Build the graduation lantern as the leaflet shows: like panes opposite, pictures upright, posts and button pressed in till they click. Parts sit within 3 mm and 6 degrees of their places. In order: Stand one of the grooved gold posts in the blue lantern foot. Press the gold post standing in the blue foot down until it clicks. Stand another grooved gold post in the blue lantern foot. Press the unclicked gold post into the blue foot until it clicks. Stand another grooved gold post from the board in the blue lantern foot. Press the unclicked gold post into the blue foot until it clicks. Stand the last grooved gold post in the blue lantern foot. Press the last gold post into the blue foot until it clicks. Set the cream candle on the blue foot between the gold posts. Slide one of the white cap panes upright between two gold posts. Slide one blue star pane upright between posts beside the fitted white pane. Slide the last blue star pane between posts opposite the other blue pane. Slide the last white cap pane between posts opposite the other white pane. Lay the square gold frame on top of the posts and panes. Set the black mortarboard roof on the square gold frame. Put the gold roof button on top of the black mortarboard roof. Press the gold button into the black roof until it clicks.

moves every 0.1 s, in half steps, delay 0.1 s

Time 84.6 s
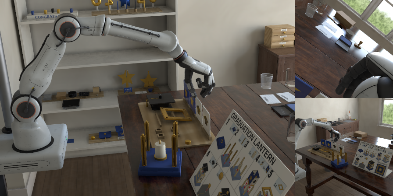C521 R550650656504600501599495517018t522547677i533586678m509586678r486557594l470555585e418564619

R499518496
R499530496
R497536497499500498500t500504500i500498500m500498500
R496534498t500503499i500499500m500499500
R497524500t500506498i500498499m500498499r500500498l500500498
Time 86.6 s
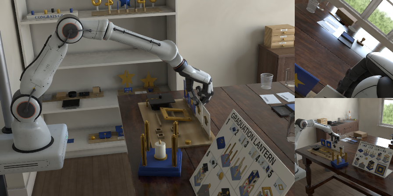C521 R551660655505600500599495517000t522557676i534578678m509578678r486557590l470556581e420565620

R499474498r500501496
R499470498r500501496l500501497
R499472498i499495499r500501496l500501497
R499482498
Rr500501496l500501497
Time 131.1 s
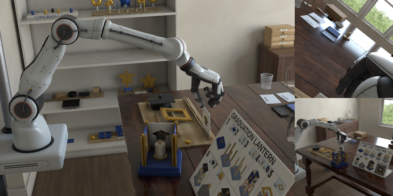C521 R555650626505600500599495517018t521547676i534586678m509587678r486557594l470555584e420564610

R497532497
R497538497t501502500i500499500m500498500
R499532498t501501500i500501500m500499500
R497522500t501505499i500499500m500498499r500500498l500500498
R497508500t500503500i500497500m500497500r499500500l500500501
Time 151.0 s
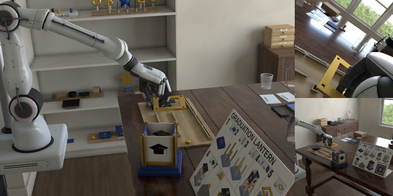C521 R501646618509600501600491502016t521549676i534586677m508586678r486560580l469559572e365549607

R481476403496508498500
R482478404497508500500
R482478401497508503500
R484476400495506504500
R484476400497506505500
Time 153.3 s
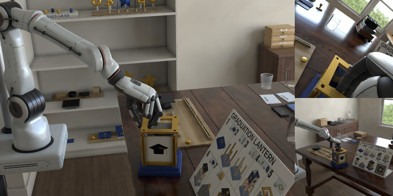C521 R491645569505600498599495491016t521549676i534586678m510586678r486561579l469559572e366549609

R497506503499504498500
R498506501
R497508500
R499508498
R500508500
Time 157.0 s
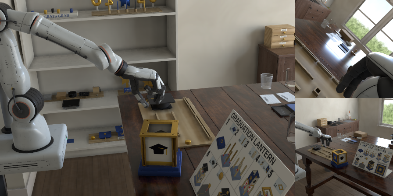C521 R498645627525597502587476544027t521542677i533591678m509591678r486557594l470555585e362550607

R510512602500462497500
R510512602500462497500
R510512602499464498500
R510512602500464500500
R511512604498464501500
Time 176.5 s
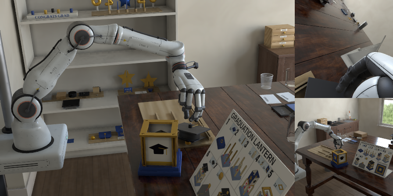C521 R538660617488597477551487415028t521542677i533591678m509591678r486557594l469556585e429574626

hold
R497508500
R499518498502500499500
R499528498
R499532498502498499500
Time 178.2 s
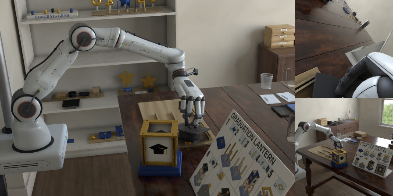C521 R538668617489597478552487416017t521546677i533584678m509585678r486557594l469556585e431575627

Rt500505500i500495500m500496500
Rt500505500i500495500m500496500
Rt500505500i500499500m500495500
Rt500505500m500501500
Rt500501499i500498499m500499499
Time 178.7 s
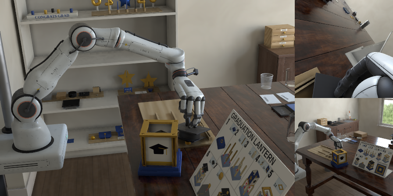C521 R538668617489597478552487416008t521552677i534580679m509582678r486557594l469556585e431575627

R497502497t501507497i499494498m500496498r500500498l501500499
Rt501513495i498491497m500492497r500500496l501501496
Rt502518495i498490497m499491497r500500496
R497498497t502517495r500500496l501501496
R497488497r500500496l501501497
R497478497t501513495i498493497m500494497r500500496l501501497
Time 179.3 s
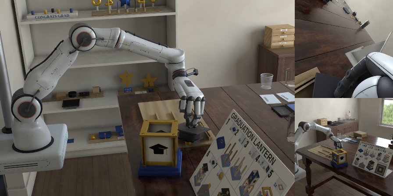C521 R538668617488597478552487416004t521553676i534577678m508580678r486557589l470557580e431575627

R499470498t501511497i498494498m500496498r500501496l500500497
R497470500r500501496l500500497
R497480500m500495498r499501496l500500497
Rt501513496i499492497m500494497r499501496l500501497
Rt502515495i498491497m500493497l500501497
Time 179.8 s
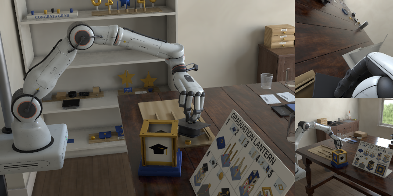C521 R538662617489597478552487416005t521553676i534578678m508580678r486558583l470558575e429574626

R499498498t502516494m500493496r500502498l500501498
R499494498r500502498
R499484498502496499500l500501499
R497472497502490499500
R493456495503482497500
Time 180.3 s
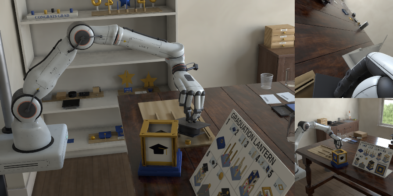C521 R538660617489597478554487417004t521554676i534578678m508580677r486560580l469559572e427572625

R492442493506474495500
R491436489508468494500
R490440488508466494500
R489446486508464494500
R487448484506464495500
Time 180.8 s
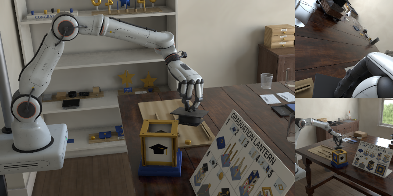C521 R537646615499598481574488434004t521554676i534578678m508580677r486560580l469560572e411559618

R485454481507464497500
R484458480506464498500
R484460477504464499500
R483462475506466501500
R484470477504470502500
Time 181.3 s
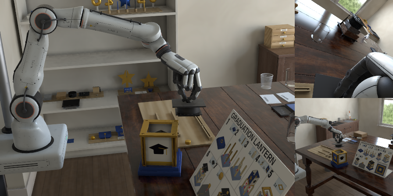C521 R533635610506599487592489463004t521554676i534578678m508580677r486560580l469560572e396553611

R485474478503472500500
R487480480503476500500t501515495i498491496m500493497r499501500
R487482480503478500500
R487482480501478502500
R487484480501478502500
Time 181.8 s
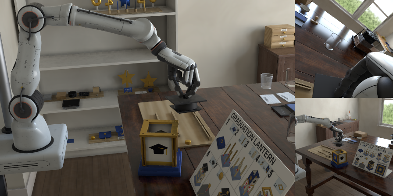C521 R530629605508599490599491487004t521553676i534577678m509580677r485561580l469560572e390551607

R487488480503480503500
R485488481503480503500
R485488481501480502500
R487490480501480502500
R487492480501478502500
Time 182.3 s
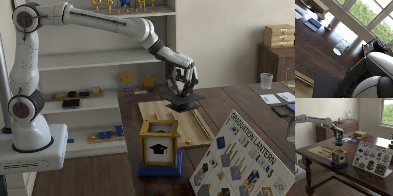C521 R527626600507599492600493507004t521553676i534577678m509580677r485561580l469560572e387551606

R485492478500478503500
R484492477501478504500
R484494477501476504500
R483496475501474504500
R482496474501474504500
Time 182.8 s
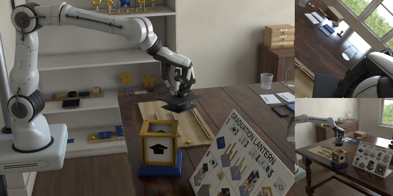C521 R523625594506600494596496528004t521553676i534577678m509580677r485561580l469560572e389551603

R482494471501472504500
R479494468499470506500
R477496465499468506500
R476496463501468507500
R473496460499466511500
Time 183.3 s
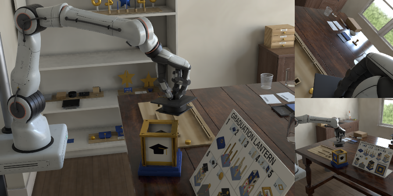C521 R517624586504600495584500554004t521553676i534577678m509580677r485561580l469560572e394552599

R472496456498464514500
R471496454500466513500
R468498451500466513500
R466502451499468511500
R467510452499472511500
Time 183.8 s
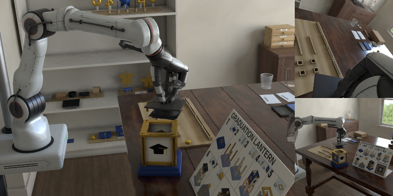C521 R509623574496600494561507579004t521553676i534577678m509580677r485561580l469560572e403557592

R478518469499482508500
R490524488
R494516499498498504500
hold
R497498500
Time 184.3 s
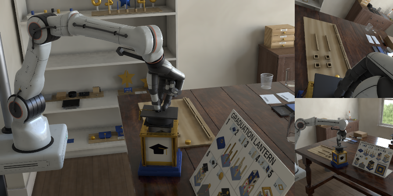C521 R505628568493599493552510585004t521553676i534577678m509580677r485561580l469560572e406558589

hold
hold
R497504500501504502500
R498510501500506503500
R498512501
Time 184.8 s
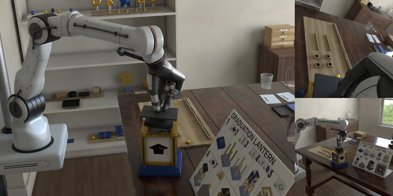C521 R505629568491599493554511584004t521553676i534577678m509580677r485561580l469560572e406558589

R500508503500500500500
R502502506
R506500508502500499500
R500502503505500493500
R491506495508500488500
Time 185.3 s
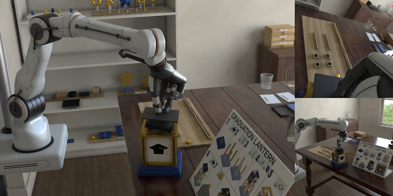C521 R507631569492600494554509584004t521553676i534577678m509580677r485561580l469560572e407559589

R484506490512500486500
R484508490512500486500
R489508493508500491500
R492506496
hold
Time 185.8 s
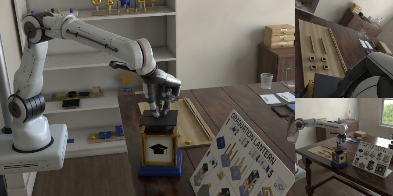C521 R504634568502600502554497584004t521554676i534577678m509580677r485561580l469560572e403557588

hold
Rt501511497i498493498m500494498
Rt500504499i499498499m500498499
Rt500499500i500501500m500501500
Rt500499500i500501500m500501500
Rt500498500i500502500m500502500
Rt500498500i500502500m500502500
Rt500494500i500507500m500506500r500499502l500499502
Rt500486500i501515499m500513500r500498506l500500504
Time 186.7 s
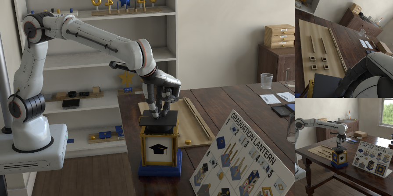C521 R504634568502600502554497584012t521550676i534582678m509584678r485560580l468560573e403557588

Rt501484500i500514500r500498505l501498505
Rt501485500i500508500m500506500r500498509l502497508
Rt501490500l501498505
Rr500499507l500500504
Rt500498500r500500503l500500502
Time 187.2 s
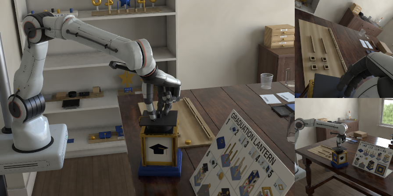C521 R504634568501600502554498584041t522532676i534595678m509594678r486557591l469557581e403557588

R498492501t500500501r500500503l501499503
R498482501t500502501
R497468500t500506501
R497458500t500506500
R497462500t499505500
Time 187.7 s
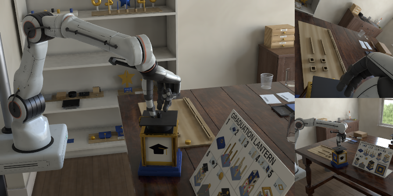C521 R504628568502600502554497584037t522536677i534595678m509594678r486557594l470556584e402557589

R498474501
R498486501
hold
hold
R500488503t500501500i499498500m500499500
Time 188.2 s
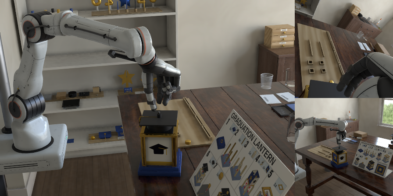C521 R504624568502600502554497584035t521539677i534595678m509594678r486557594l470556584e402557589

R505478509499502498500t501505499r500500499
R519482531499506496500t500501500i500499500
R534494555498510491500
R540504565497516487500
R540506565498518481500
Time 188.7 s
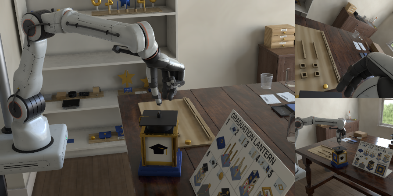C521 R512622577507600500560496580032t521540677i534593678m509593678r486557593l470556584e399555593

R539510564501520482500
R541514564502522483500
R544524565503526487500
R545536569507528492500
R540554563508530494500
